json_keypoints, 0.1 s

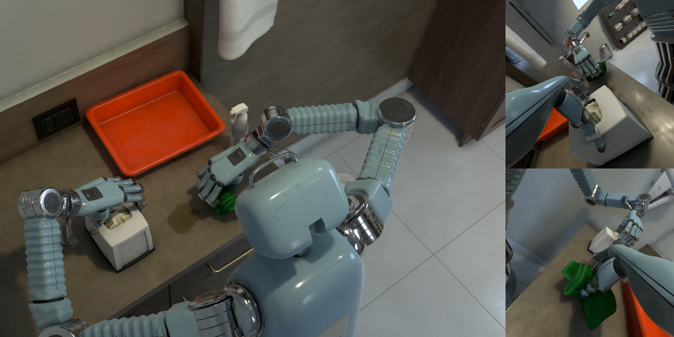R 413 -68 858, 0 0 -100, 6 100 0, 20, tips 15 64 129, 25 102 127, 7 99 128, -12 95 123, -28 94 106. L 479 192 918, 0 3 -100, -1 100 3, 105, tips 16 -24 126, 25 -145 128, 6 -145 127, -11 -145 122, -27 -144 107. Camera -252 499 2315, 39 -39 -83, -60 -79 9
{"right": {"points": [413.9, -67.5, 977.6, 412.2, -88.0, 857.7, 414.5, -48.0, 857.5], "thumb": [14.8, 63.9, 128.9], "index": [24.9, 101.7, 127.0], "middle": [6.6, 99.2, 128.0], "ring": [-11.5, 95.4, 123.2], "little": [-27.8, 94.1, 106.5]}, "left": {"points": [479.0, 188.6, 1038.2, 478.3, 254.0, 919.9, 479.2, 129.5, 916.6], "thumb": [16.3, -23.7, 126.4], "index": [24.9, -144.6, 127.7], "middle": [6.4, -145.0, 127.4], "ring": [-11.4, -144.7, 122.4], "little": [-27.1, -143.6, 106.5]}}

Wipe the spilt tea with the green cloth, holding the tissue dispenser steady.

{"right": {"points": [420.9, -23.5, 978.1, 418.9, -36.4, 858.2, 421.5, -11.5, 858.0], "thumb": [17.0, 83.1, 123.8], "index": [24.2, 96.6, 126.3], "middle": [6.0, 91.2, 126.5], "ring": [-11.5, 92.9, 122.3], "little": [-27.7, 94.0, 106.5]}, "left": {"points": [479.1, 189.3, 1037.5, 478.4, 246.1, 918.5, 479.3, 136.7, 916.6], "thumb": [16.3, -28.0, 127.6], "index": [24.7, -140.6, 129.1], "middle": [6.4, -142.1, 127.7], "ring": [-11.4, -142.9, 123.0], "little": [-27.1, -144.0, 106.5]}}
